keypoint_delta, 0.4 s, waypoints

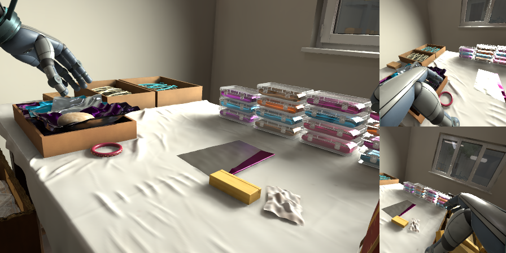R 162 11 211, -9 87 49, 67 -31 67, 93, tips 15 -10 122, 21 103 119, 4 105 123, -13 105 119, -28 101 98. L -220 108 562, 57 82 -4, -6 -1 -100, 90, tips 15 5 122, 21 -100 120, 4 -101 123, -12 -101 120, -28 -98 100. Camera 1001, 1 31 95, 100 -4 0

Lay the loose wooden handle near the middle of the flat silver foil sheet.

R502501500499499500499499500 L580512484499499526509495458t500482500i500518503m500514500r500517500l501512505
